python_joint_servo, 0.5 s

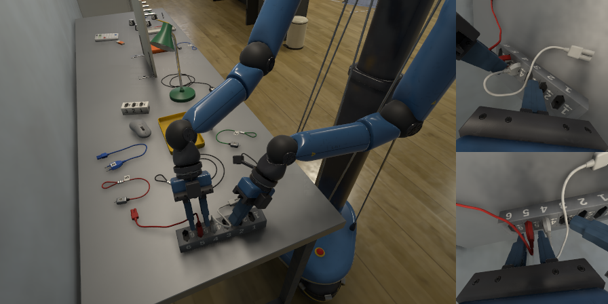R joints -15 32 51 31 -65 -65, 637 38 73, 20 54 -82, -94 33 -1, 26. L joints -21 2 90 -12 -57 110, 550 74 50, 60 -5 -80, -80 6 -60, 0. Torso joints 804. Base. Camera 799 387 664, -43 -59 -68, -80 60 -1
right.servo_j([-0.254, 0.561, 0.883, 0.548, -1.135, -1.138])
right.gripper.move(0.026)
left.servo_j([-0.368, 0.027, 1.568, -0.206, -0.987, 1.922])
left.gripper.move(0.000)
torso.move(0.804)
base.move(0.000, 0.000, 0.000)

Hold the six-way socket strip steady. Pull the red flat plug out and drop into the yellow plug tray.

right.servo_j([-0.253, 0.593, 0.778, 0.565, -1.073, -1.179])
left.servo_j([-0.363, 0.037, 1.516, -0.188, -0.982, 1.914])
torso.move(0.803)
